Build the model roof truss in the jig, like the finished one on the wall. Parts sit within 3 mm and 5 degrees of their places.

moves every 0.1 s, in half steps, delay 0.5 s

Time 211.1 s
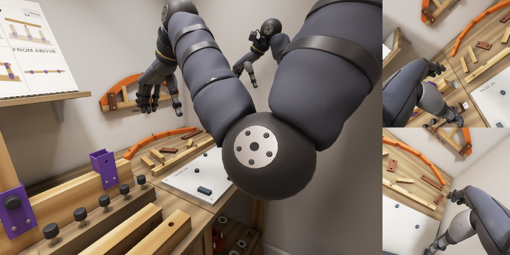C516 R549512452500600500427500569096t515488623i521606624m504606625r487607622l472604602e610528419 L477520375500600500573500431096t515512623i521394624m504394625r487393622l472396602e516520299

hold
R499502498
R499512492500496500500
R499526481500492500500
R500542466501486502500e540522476
R500556449499480503500e556526468
R502568431497476503500e569528457
R504576413493474505500e579526449
R510576396488472509500e588522444
R518570382485470510500e593516440
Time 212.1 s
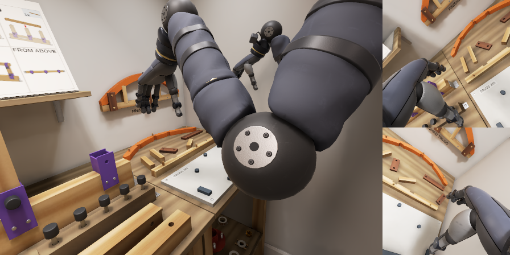C516 R549516449500600500424500565096t515488623i521606624m504606625r487607622l472604602e615531416 L477520375500600500573500431096t515512623i521394624m504394625r487393622l472396602e516520299

R524560374480472510500e593506440
R527550372476476511500e591498441
R531536377476478511500
R532522390476482511500
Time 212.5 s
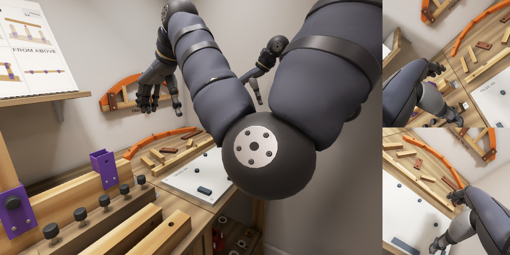C516 R550534429496600495412499547096t515488623i521606624m504606625r487607622l472604602e633537405 L477520375500600500573500431096t515512623i521394624m504394625r487393622l472396602e516520299

R528512409478486510500
R523506430483490506500
R516502456489494504500
R508500480
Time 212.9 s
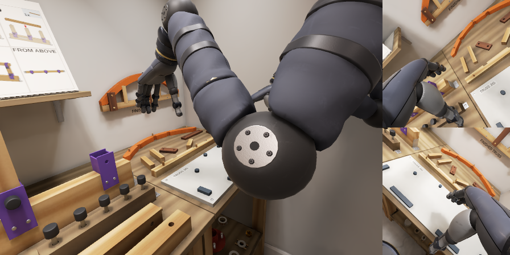C516 R555545404492598480405498531096t515488623i521606624m504606625r487607622l472604602e652537392 L477520375500600500573500431096t515512623i521394624m504394625r487393622l472396602e516520299

hold
hold
hold
hold
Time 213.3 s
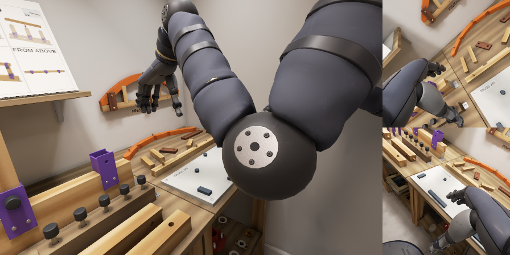C516 R560547384488593466403496522096t515488623i521606624m504606625r487607622l472604602e663534385 L477520375500600500573500431096t515512623i521394624m504394625r487393622l472396602e516520299

B500500499
B500500494
B500500484
B500500472
L501500504 B500500461
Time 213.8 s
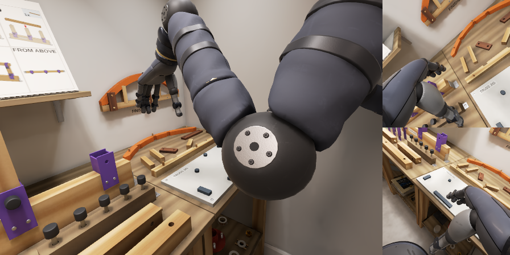C516 R561547383488593464403496522096t515488623i521606624m504606625r487607622l472604602e664534385 L477520375500600500573500431096t515512623i521394624m504394625r487393622l472396602e516520299

B500500452
B500500444
B500500438
L501498502 B500500432
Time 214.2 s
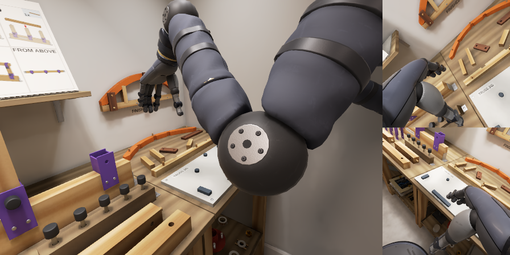C516 R563547386486593465404496528096t515488623i521606624m504606625r487607622l472604602e665534383 L479520383500600500568500427096t515512623i521394624m504394625r487393622l472396602e514520304

B500500427
R501500502 B500500424
B500500423
R501500499500502500500 L501500499 B500500424
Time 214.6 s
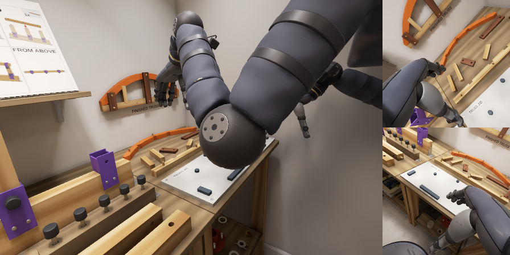C516 R572547395480593468411496545096t515488623i521606624m504606625r487607622l472604602e671534374 L488520408500600500554500416096t515512623i521394624m504394625r487393622l472396602e509520322

R501500499 B500500425
B500500429
B500500434
B500500440
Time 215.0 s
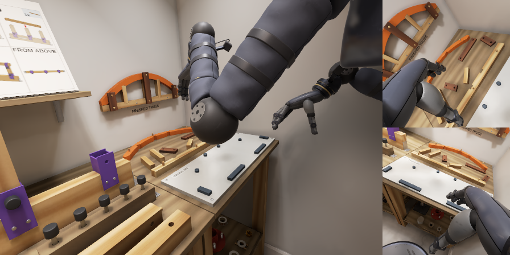C516 R583547403474593473422496562096t515488623i521606624m504606625r487607622l472604602e677534361 L504520433500600500536500407096t515512623i521394624m504394625r487393622l472396602e507520347

B500500447
B500500457
R498500499 L498500499 B500500467
B500500476
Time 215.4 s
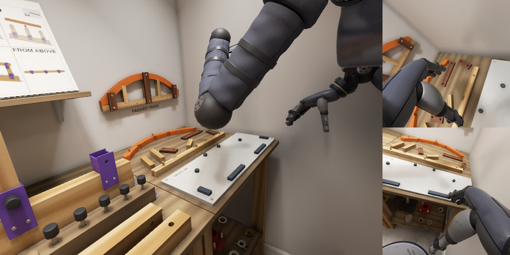C516 R597547409468593480438496578096t515488623i521606624m504606625r487607622l472604602e679534346 L527520455500600500514500401096t515512623i521394624m504394625r487393622l472396602e510520371

B500500487
R498500499500498500500 L496500498
hold
R500500500
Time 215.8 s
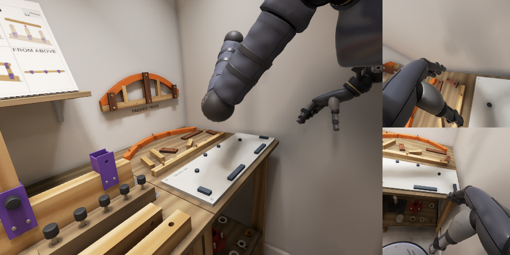C516 R607547411466593484449496586096t515488623i521606624m504606625r487607622l472604602e678534337 L543520466500600500501500400096t515512623i521394624m504394625r487393622l472396602e515520385

hold
hold
E501500
E517504
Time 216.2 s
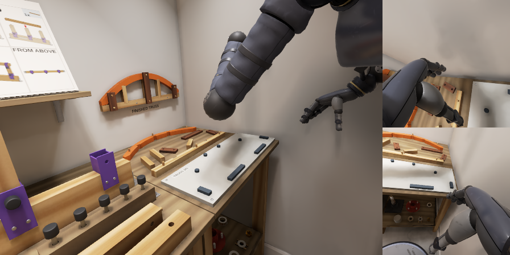C516 R608547411465593485451496587096t515488623i521606624m504606625r487607622l472604602e678534336 L545520468500600500498500400096t515512623i521394624m504394625r487393622l472396602e516520387

E543510
E569516
E577518
E563515
hold
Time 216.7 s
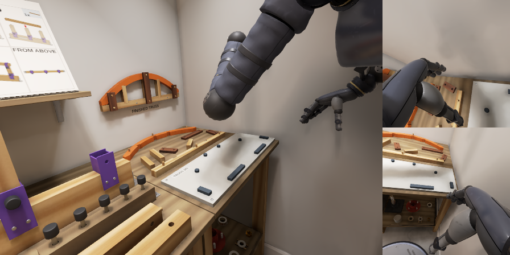C516 R608547411465593485451496587096t515488623i521606624m504606625r487607622l472604602e678534336 L545520468500600500498500400096t515512623i521394624m504394625r487393622l472396602e516520387

hold
hold
hold
hold
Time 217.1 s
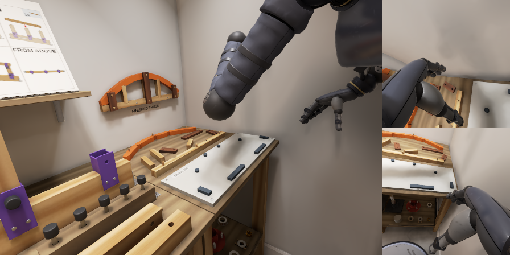C516 R608547411465593485451496587096t515488623i521606624m504606625r487607622l472604602e678534336 L545520468500600500498500400096t515512623i521394624m504394625r487393622l472396602e516520387

hold
hold
hold
Li501500500r500508501l500501501
Li502500500m501500500r500538496l502520507
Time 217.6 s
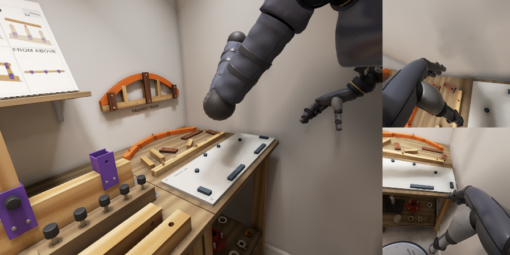C516 R608547411465593485451496587096t515488623i521606624m504606625r487607622l472604602e678534336 L545520468500600500498500400096t515512623i521394624m504394625r487393622l472396602e516520387

Lm502500500r502563471l505552498
Li502500500r502554450l507563471
Lr502527451l505542452
Lr501505472
Ll500500482
hold
L491510495500494500500t500492501i500511501m500508500r500500499l501499498
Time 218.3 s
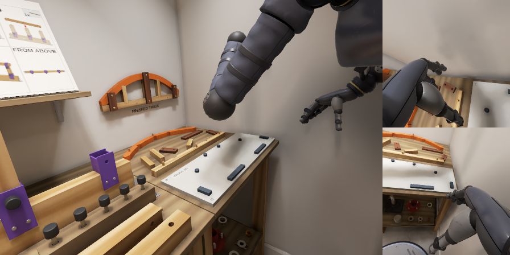C516 R608547411465593485451496587096t515488623i521606624m504606625r487607622l472604602e678534336 L545520468500600500498500400096t515512623i523395624m506394625r489459584l478457589e516520387

L473528485500484500500t500488501i500515501m500512500
L452550475500474500500t500488501i500513500m500512500
L435570464500462500500t500488500i500511500m500512500
L423582456500454500500t500487500i500512500m500512500
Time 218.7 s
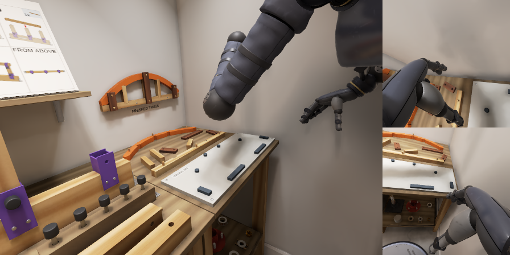C516 R608547411465593485451496587096t515488623i521606624m504606625r487607622l472604602e678534336 L545520467500600500499500400096t515512623i524395624m506394625r490460567l478462561e516520387

L419586455500452500500t500487500i500513500m500512500
L416588455500450500500t500488500i500510500m500512500
L416588455501450501500t500496500i500505500m500505500
L419586455500452503500t500497500i500502500m500505500
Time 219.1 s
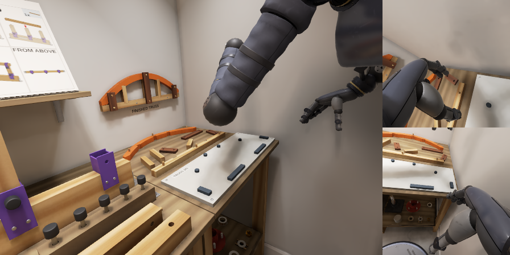C516 R608547411465593485451496587096t515488623i521606624m504606625r487607622l472604602e678534336 L535530462500600500518500402074t515498624i524411625m506408625r490460566l479461560e515524374

L422582457499454501500t500497500m500503500
L432570464500458500500t500501500m501500500
L448552473500468500500t500491499i499505499m500505499r500500499l500500499
L468530481499480501500t500498500i500501500m500501500
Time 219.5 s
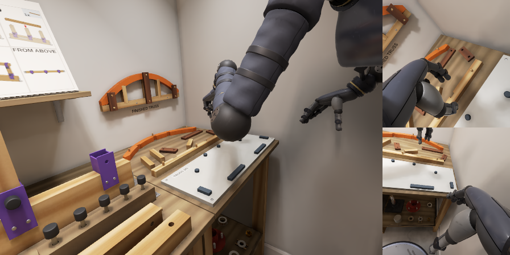C516 R608547411465593485451496587096t515488623i521606624m504606625r487607622l472604602e678534336 L515552451501600500557500418047t515485624i524425625m506422625r490460566l479461560e520527355

L487512493t501490499i500504500m500505499r500500499
Lt500502500i500498500m500499500r500500501
Li500498500r500500501l500500501
hold
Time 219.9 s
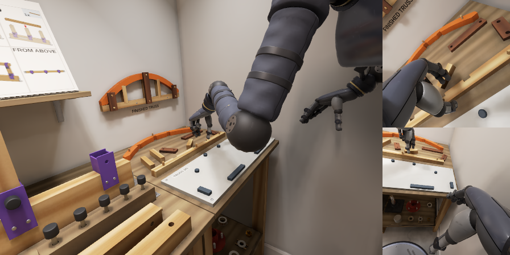C516 R608547411465593485451496587096t515488623i521606624m504606625r487607622l472604602e678534336 L501566443501600500577499437039t515480624i523427625m506425625r490460566l479461559e527529348

hold
hold
L501498501
hold
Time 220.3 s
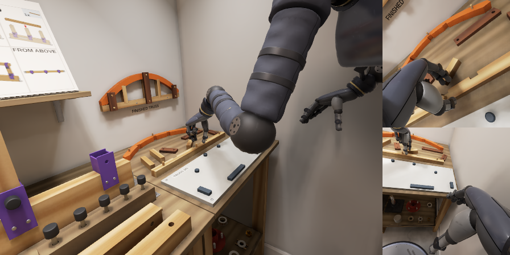C516 R608547411465593485451496587096t515488623i521606624m504606625r487607622l472604602e678534336 L500567443500600500579500438038t515479624i523427625m506426625r490460566l479461559e528530348

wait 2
L500520500t500495500i500504500m500504500
L499540499
L501540499i500505500m500504500
L500528500t500497500i500504500m500504500
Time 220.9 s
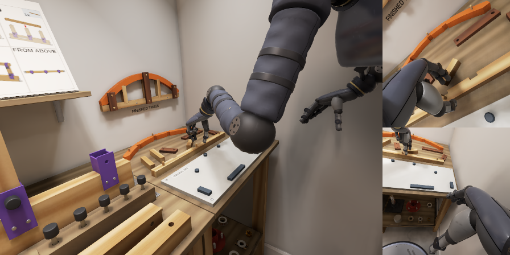C516 R608547411465593485451496587096t515488623i521606624m504606625r487607622l472604602e678534336 L500566443500600500579500438041t515481624i524425625m506425625r490460567l478461560e528530348

L500514500t500497500i500504500m500504500
Li500504500m500504500
Lt500497500i500504500m500504500
Lt500497500i500504500m500504500
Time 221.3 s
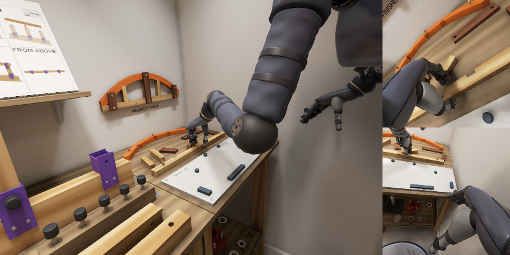C516 R608547411465593485451496587096t515488623i521606624m504606625r487607622l472604602e678534336 L500573443500600500579500438031t515476624i524430625m506430625r490460567l478461560e530530348

Lt500499500i500502500m500504500
Lt500493499i500503499m500502499r500500499l500500499
Lt502477493i498510497m500509496r500500497l500500498
Lt504463484i497517493m499515492l501500497
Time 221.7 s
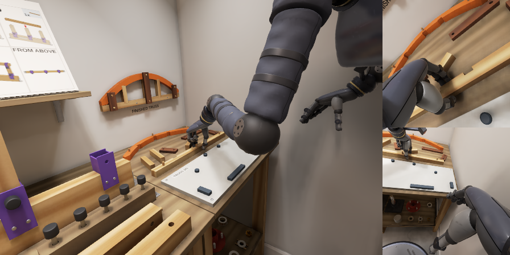C516 R608547411465593485451496587096t515488623i521606624m504606625r487607622l472604602e678534336 L500575443500600500579500438025t515474624i524434625m506434625r490460567l478461560e530531348

Lt505461481i497520492m499518491r500500497
Lt505462482i498521492m499520491r500500497l501499497
Lr500500497
Lr500500497l500500498
Lm499519491r500500497l500500498
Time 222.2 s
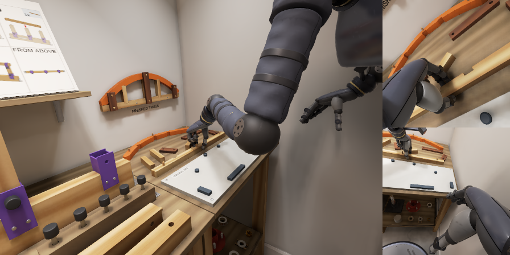C516 R608547411465593485451496587096t515488623i521606624m504606625r487607622l472604602e678534336 L500575443500600500579500438020t515471624i523436625m506436625r490460564l478461558e530531348

hold
Lr500499497l500499498
L500496500
L500472500
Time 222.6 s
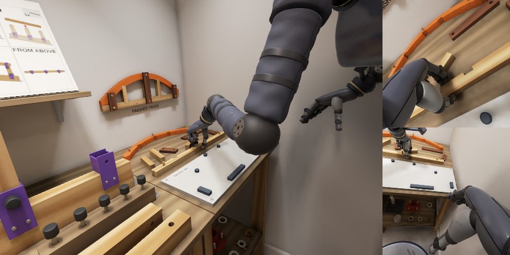C516 R608547411465593485451496587096t515488623i521606624m504606625r487607622l472604602e678534336 L500575443500600500579500438020t516471624i525436625m506436625r490460561l479460555e530531348

L506446497r500499499l500499498
L532438481e497496483
L561446461e514498467
L580468449r499499499e535502454
L591490443499500501500e548500446
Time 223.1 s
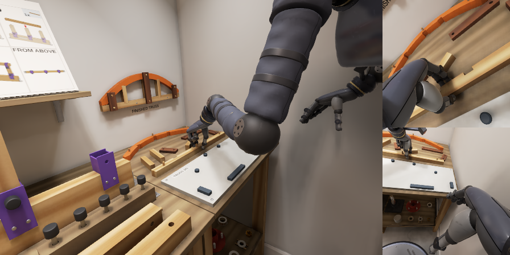C516 R608547411465593485451496587096t515488623i521606624m504606625r487607622l472604602e678534336 L500572443500600500579499438020t516471624i525436625m505436625r490459557l478459552e530530348

L594500440e553498443
L593500442e533490444
L593500442e518482448
L587502445497500500500e510480454
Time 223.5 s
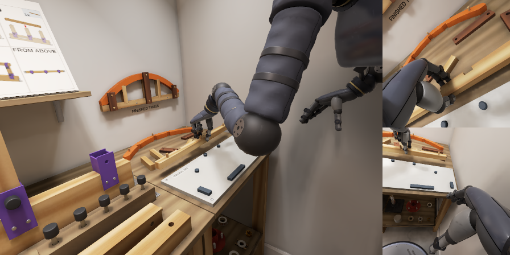C516 R608547411465593485451496587096t515488623i521606624m504606625r487607622l472604602e678534336 L509562437500600500579500438020t516471624i525436625m505436625r490459557l478458551e533530341

L568514457e499484469
L546524472e498490479
L524518486
hold
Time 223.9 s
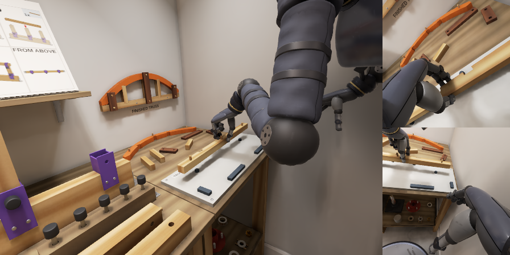C516 R608547411465593485451496587096t515488623i521606624m504606625r487607622l472604602e678534336 L533561423499600500579501438020t516471624i525436625m505436625r490458556l478458551e541528328

hold
hold
hold
hold
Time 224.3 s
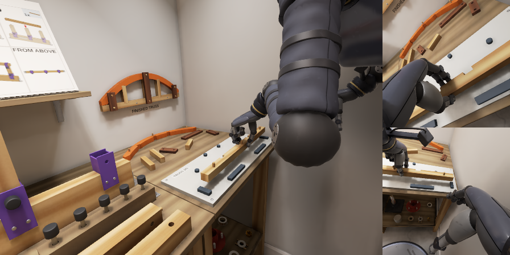C516 R608547411465593485451496587096t515488623i521606624m504606625r487607622l472604602e678534336 L544565416499600499579500438020t516471624i525436625m505436625r490458556l478458551e542525323

L499500499
hold
hold
hold
L500516500
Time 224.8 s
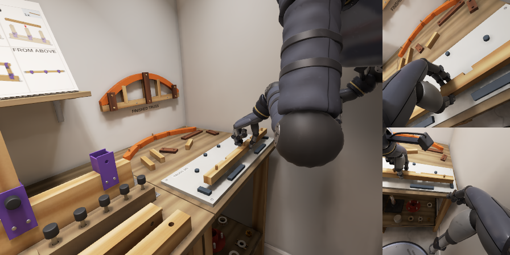C516 R608547411465593485451496587096t515488623i521606624m504606625r487607622l472604602e678534336 L544565416499600499579500438020t516471624i525436625m505436625r490458556l478458551e542525323

L499528499
L500522494501500499500
L500508492500500500500
L501508493
L505512494496500504500
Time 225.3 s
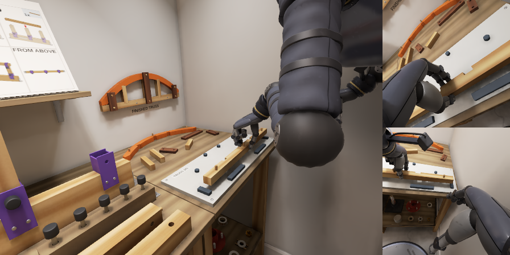C516 R608547411465593485451496587096t515488623i521606624m504606625r487607622l472604602e678534336 L544567416499600499579500438020t516471624i525436625m505436625r490458556l478458551e542525323

L507510496
L505504494
hold
L503500497499500499500
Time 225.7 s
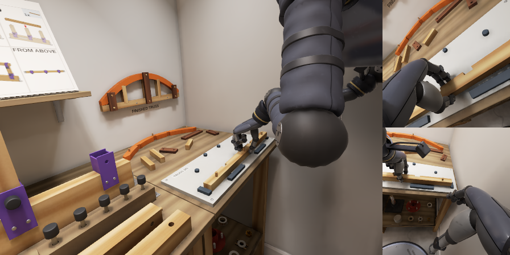C516 R608547411465593485451496587096t515488623i521606624m504606625r487607622l472604602e678534336 L544570415499600499578500438020t516471624i525436625m505436625r490458556l478458551e542524321

Lt504462482i496522492r500499500
hold
Lt502470488i496517494m500515493
Lt501489497i498506498m500505498
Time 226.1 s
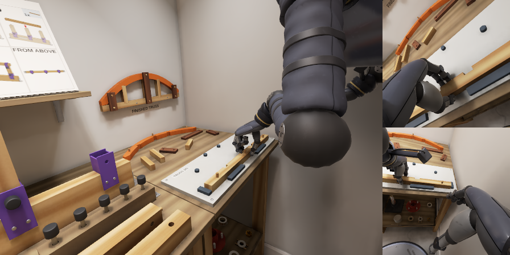C516 R608547411465593485451496587096t515488623i521606624m504606625r487607622l472604602e678534336 L545571414498600497578500438020t516470624i525436625m505436625r490458556l478458551e543525321

L503498497t500501500i500499500m500499500r500501500
L501496499t500502500i501498500m499498500
L501492499t500503500i501497500m500498500
L501470499t500504500i500497500m500497500
L496450502t500511500i500489500m500489500r500500503l500502504e490502507
L470444521503500503500t500509500i499491500m500490500r500501504l500501503
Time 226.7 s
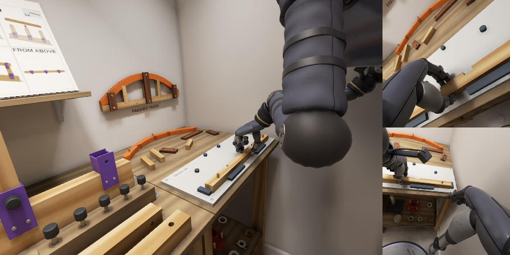C516 R608547411465593485451496587096t515488623i521606624m504606625r487607622l472604602e678534336 L545571414498600497578500438023t516472624i524434626m506434625r490458556l478458551e543525321

L439448542504500504500i499495500m501494500r500501507l501502506
L417470557506500505500l501500503
L405492567506500508500r500500504l500500503e448506550
L399502570506500508500m500501500r500500502l500500502e445500550
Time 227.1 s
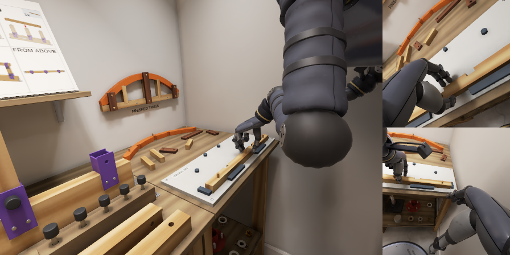C516 R608547411465593485451496587096t515488623i521606624m504606625r487607622l472604602e678534336 L545565414498600497578500438033t516477624i525429626m506429625r490458557l478459551e543525322

L396502570507500507500r500500502e449498548
L398502569509500508500e453496547
L399502570509500508500l501500501e456494550
L399502570509500508500e458492551
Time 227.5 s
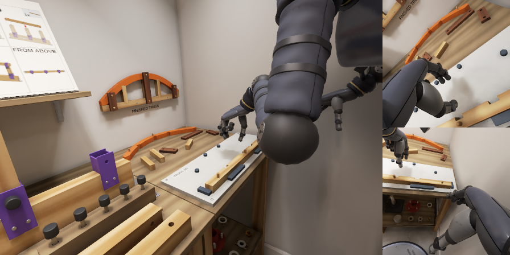C516 R608547411465593485451496587096t515488623i521606624m504606625r487607622l472604602e678534336 L528558426494600501578506438044t516483624i524424626m506423625r490459564l478460557e533527332

L398504569509500508500e461490554
L398504569509500508500l500501501e465488555
L399504570509500508500e467486559
L399504570509500508500
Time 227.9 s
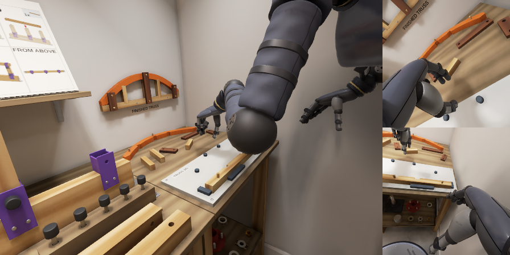C516 R608547411465593485451496587096t515488623i521606624m504606625r487607622l472604602e678534336 L502559443488599507578514439044t516483624i524424626m506424625r490459565l479460559e523526343

L399504570507500510500
L400504569507500510500
L400506569509500508500
L406516565507502507500
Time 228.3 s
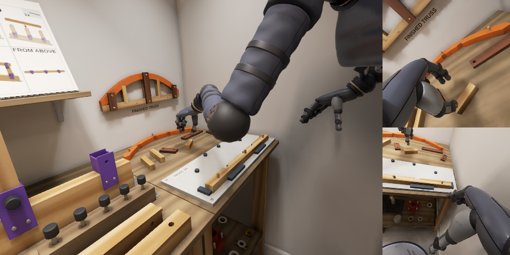C516 R608547411465593485451496587096t515488623i521606624m504606625r487607622l472604602e678534336 L481559457483598512577521439044t516483624i524424626m506424625r490459566l479461560e514523356

L414524560506502508500
L435530546504500507500
L459530530504500504500
L482520513
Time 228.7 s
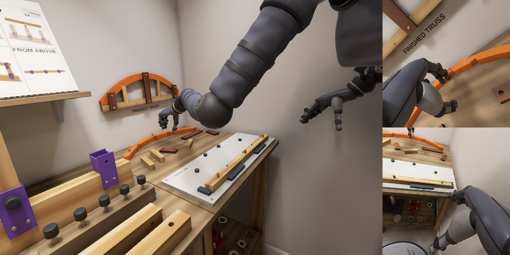C516 R608547411465593485451496587096t515488623i521606624m504606625r487607622l472604602e678534336 L456560475477596518575529441044t516483624i524424626m506424625r490459566l478461560e509519372

hold
L503502500
hold
L501504501
